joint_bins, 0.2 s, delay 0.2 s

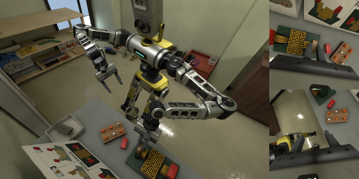R joints 105 26 -91 106 -59 62 -7, 349 55 245, -17 52 -84, 97 -4 -23, 70. L joints 68 82 -68 123 -116 76 58, 433 364 143, 45 12 -89, 25 -97 0, 15. Torso joints 405. Base. Camera 611 479 754, -48 -49 -73, -74 67 4

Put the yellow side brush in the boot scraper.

128 128 128 128 128 128 128 162 125 128 126 127 124 124 130 0 128 128 128 128
